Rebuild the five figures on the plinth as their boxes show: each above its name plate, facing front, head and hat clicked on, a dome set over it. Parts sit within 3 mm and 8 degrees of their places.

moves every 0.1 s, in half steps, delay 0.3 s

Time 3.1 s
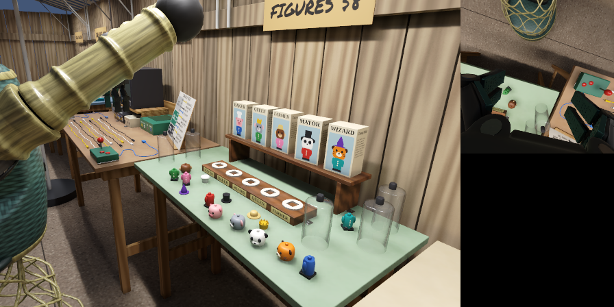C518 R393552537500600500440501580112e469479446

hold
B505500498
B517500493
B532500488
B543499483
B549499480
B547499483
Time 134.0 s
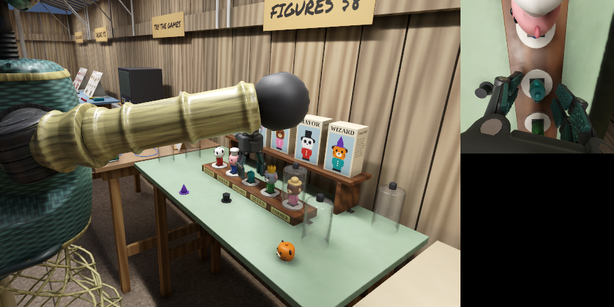C518 R521606516504600498595496531072e524521400

R498486500
R495472493
R484460472500506500500
R470456450500512500500
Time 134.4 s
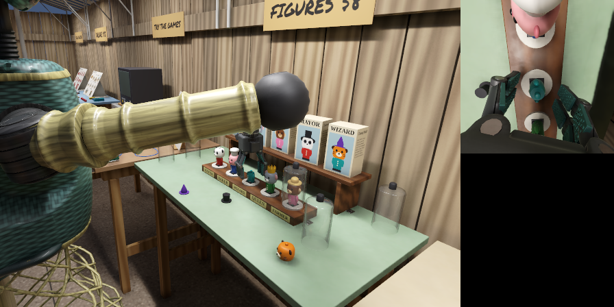C518 R521605515505600498595496531072e524521399

R460470427500516502500
R454492410500518502500e489500413
R456504402500520502500e487512401
R460506399500520502500
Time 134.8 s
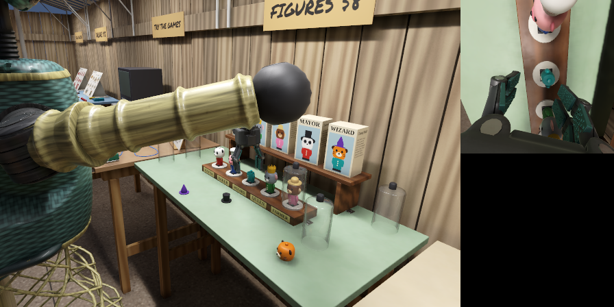C518 R515597505505600499597496524072e522516388

R464508396500522502500
R472508395498522502500
R484506395498520502500
R494508394501520504500
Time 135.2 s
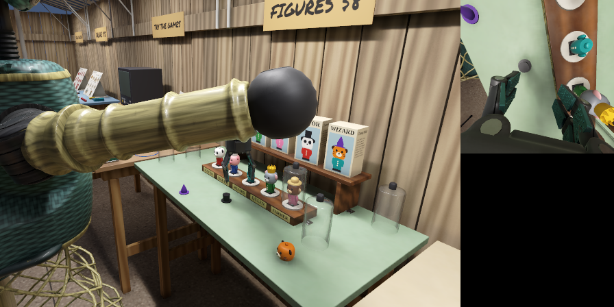C518 R506598480504600499600496506072e518518366

R508508394500520502500e452536388
R522508393498520502500e449544391
R537506399498520502500
R550508405498522502500
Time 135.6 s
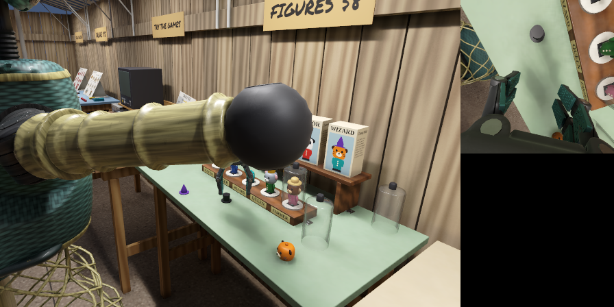C518 R506600456503600500600497491072e509524341

R561508410498522502500
R570506416498520500500
R575506420498520500500
R575508422498520500500
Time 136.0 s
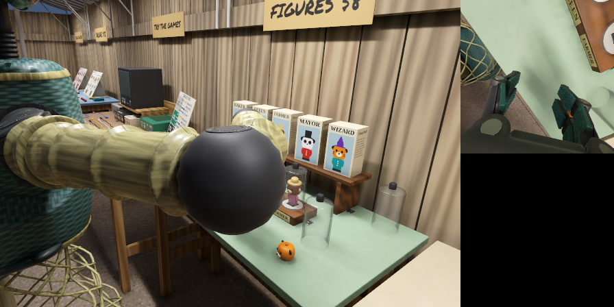C518 R516601438501600500597499477072e497532320

R570510426498520500500
R561514434498518500500
R541516453500512498500
R522518474500506498500
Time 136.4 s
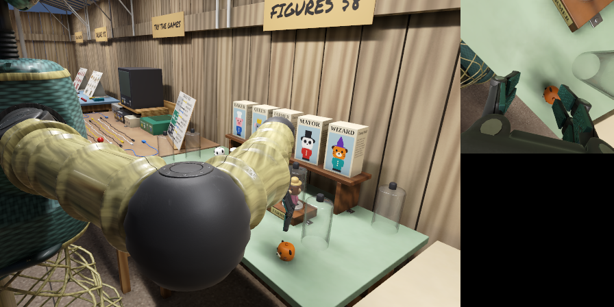C518 R533603419499600499592501461072e488538310

R508512489
hold
hold
hold
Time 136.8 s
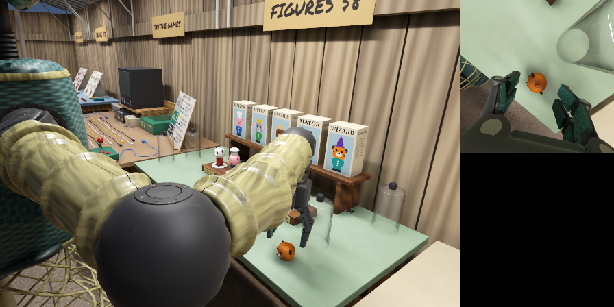C518 R538607414499600499590500457072e485540307

hold
R498512502
R497528505
R497540505
R498544502
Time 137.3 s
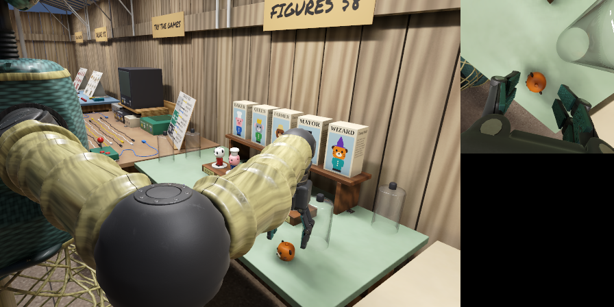C518 R538608414500600499590500457072e485540307

R498538500e502512502
R498526500
R498512500
hold
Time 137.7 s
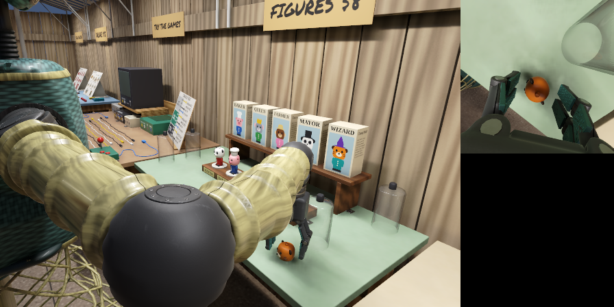C518 R537617415499600499590500457072e486542308

hold
R500498500500500500460
hold
hold
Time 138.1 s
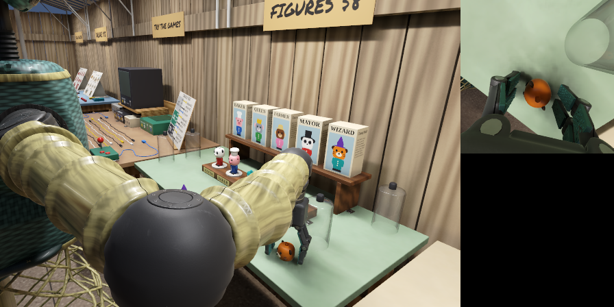C518 R537618414500600499590500457072e486542308

hold
hold
hold
R498492502
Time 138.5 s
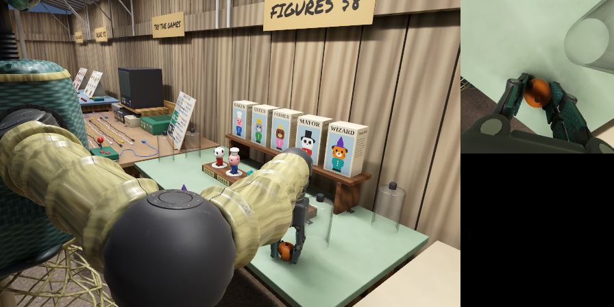C518 R537618414500600499590500457041e486542308

R498480502
R498458510
R496436527500498500500
R492430550498494500500
R489436575498492500500
R486446591500492500500
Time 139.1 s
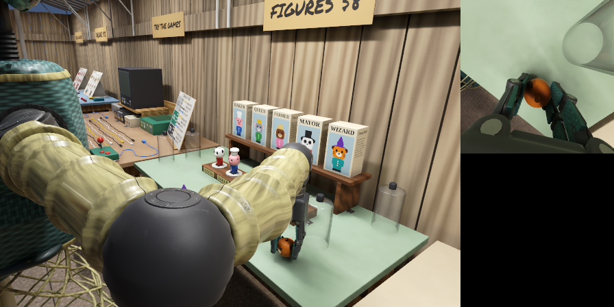C518 R537612416500600500590500457041e487540309

R484450596500490500500e553460569
R484452596500490500500e552464573
R486452595502492502500
R487454597502490502500
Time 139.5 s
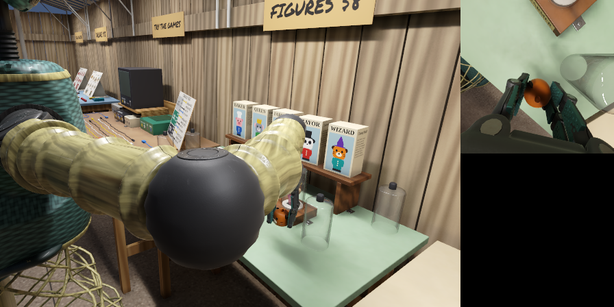C518 R535598433500600499593499463041e498531322

R485460597500490500500
R483468600500490500500
R483474602502490500500
R486480603502490500500e534474592
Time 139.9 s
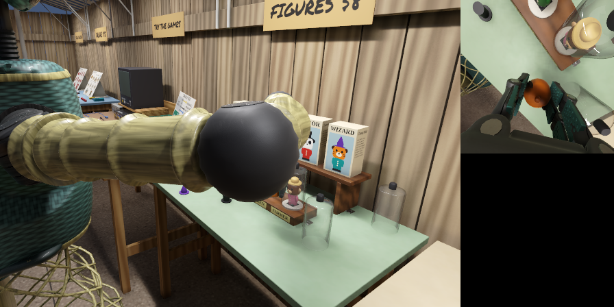C518 R531588454499600499595500470041e508521340

R484482604502490500500e531478596
R484488606500488500500e527476599
R484492606502488498500e524480600
R484502606502490498500e522490600
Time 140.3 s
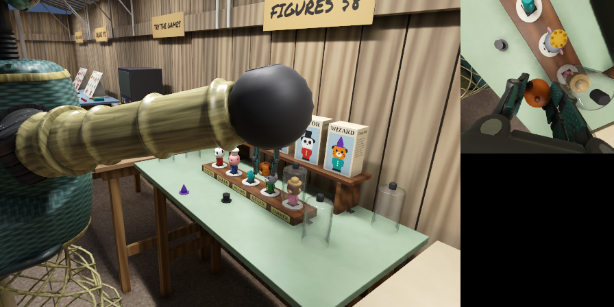C518 R528583477499600499597500477041e516514361

R484512604502490500500
R486528593502490500500
R489548573502492500500
R493554548
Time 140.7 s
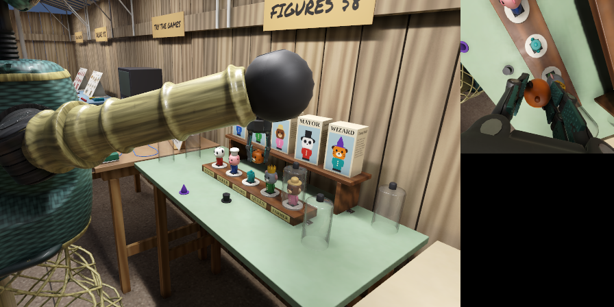C518 R524582500500600498599500486041e521511385

R497542523502498500500
R499526506
R498510500
hold
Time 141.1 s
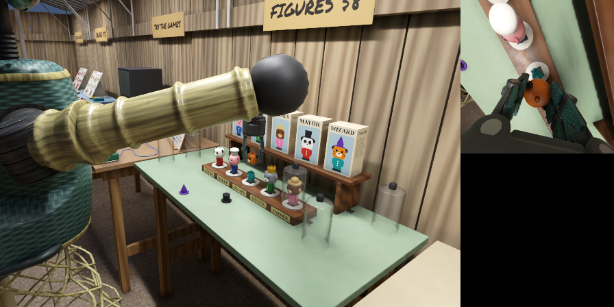C518 R522593515499600499600501491041e523514397

hold
hold
hold
hold
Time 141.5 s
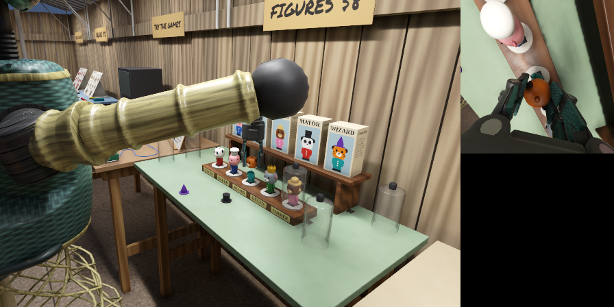C518 R522594515500600499600500491041e523515397

R500510502500504500500
R498520502500508500500
R498520500500506498500
R498516500
R498516500500500500500
R500522500
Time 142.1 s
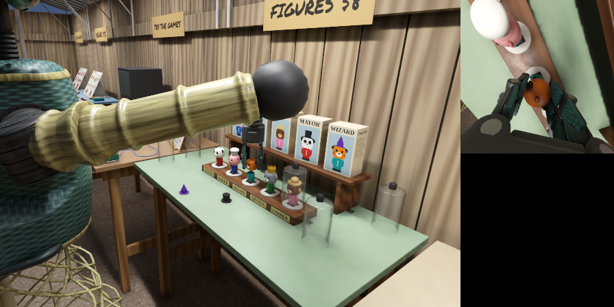C518 R522598515500600499599500487041e523516398

R500522500
R500518500
R500502500
R500492500e501506496
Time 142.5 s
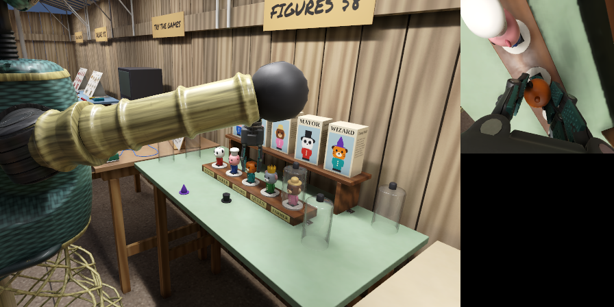C518 R522600515500600499599500487041e523517398

R500490500e501506496
Re500500500
hold
hold
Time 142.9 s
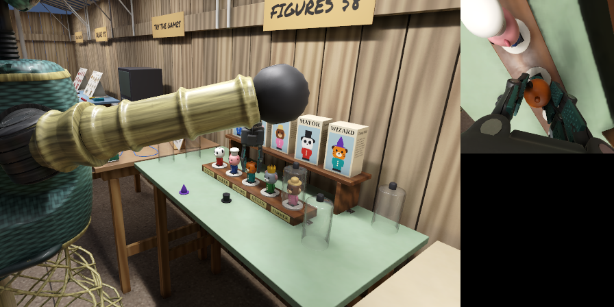C518 R522599515500600499599500487041e524518398

hold
R500504500
R498508500
R498506500
R500502500
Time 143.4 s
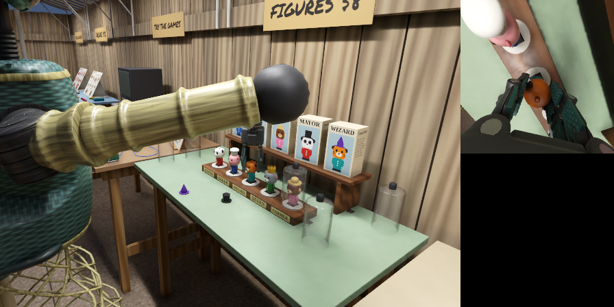C518 R522599515500600499599500487041e524518398

hold
hold
hold
R500502500500500500528
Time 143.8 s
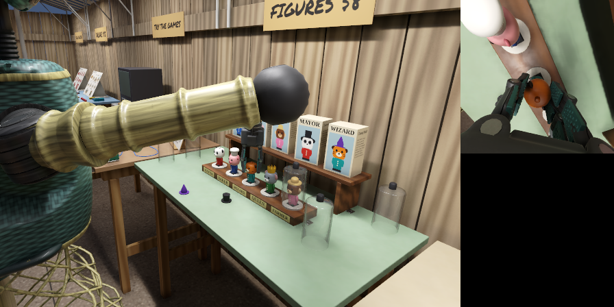C518 R522600515500600499599500487041e524518398

hold
hold
hold
R498492500
R498482500
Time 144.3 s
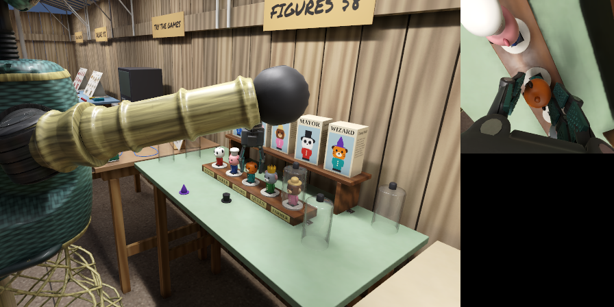C518 R522600515500600499599500487070e524518398

R495464497
R488446490
R471446472500498500500
R452460453500496500500
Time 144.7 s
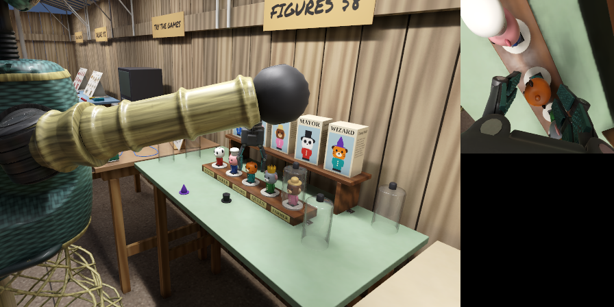C518 R522598515500600499599500487070e523516397

R438484441500494500500
R436508437498494500500
R440534442498494502500e499520452
R453558455
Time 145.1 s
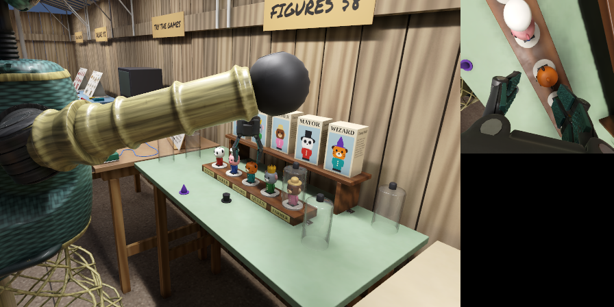C518 R512588505501600500599499490070e521511387

R467574467498498502500
R474578476498498500500
R481560485500498500500
R486540488
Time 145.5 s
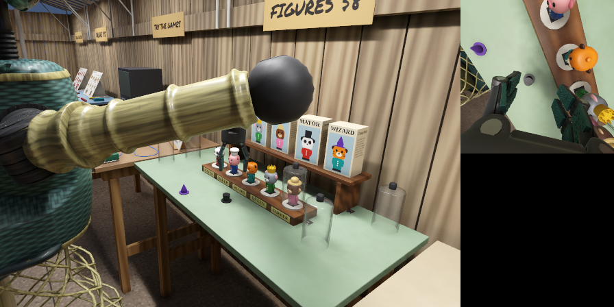C518 R502599494500600499600500493070e521516379

R493522495
R498508498
hold
hold
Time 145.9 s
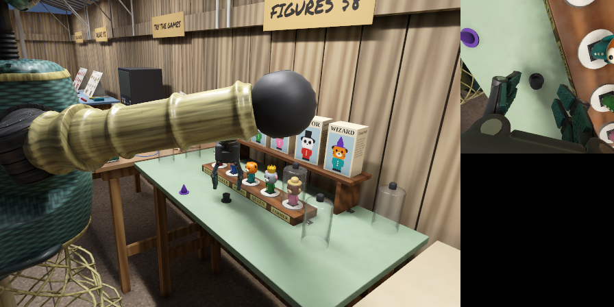C518 R499609492500600499600500494070e522520379

hold
hold
R498510502500500500477
R496522503
R498532502e505520507
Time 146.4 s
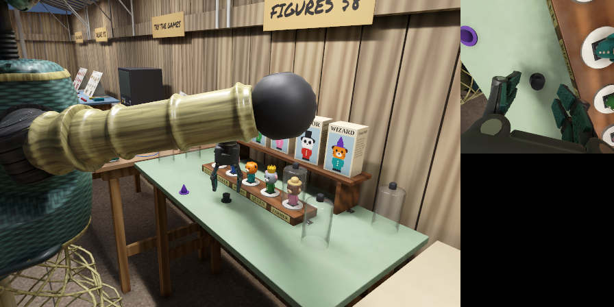C518 R499609492500600499600500494070e522520378

R498536502e505524509
R500530500
R500520500
R500508500
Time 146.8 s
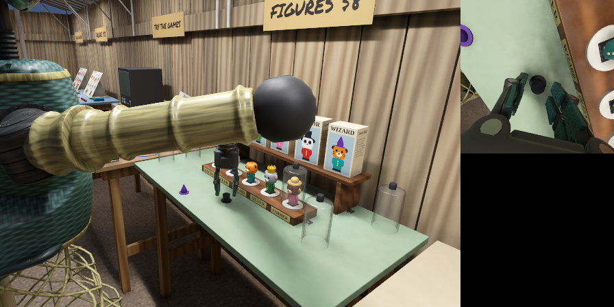C518 R498616492500600499600500494047e523524380

hold
hold
R500500500500500500466
hold
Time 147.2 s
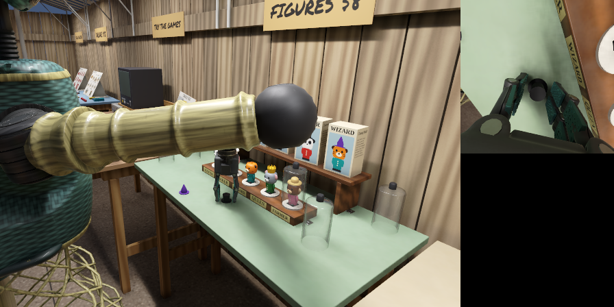C518 R498619492500600499600500494047e523525380

hold
hold
hold
hold
